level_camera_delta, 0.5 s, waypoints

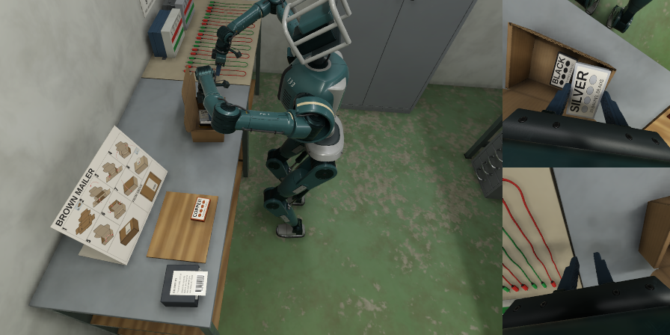R -170 993 1322, -24 97 0, 0 0 -100, 28. L -179 965 988, 1 100 0, 17 0 -99, 55. Base. Camera 1965, 0 81 58, 100 0 0

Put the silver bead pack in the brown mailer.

R500500500500500500500 L482513564501519500494 B500500500
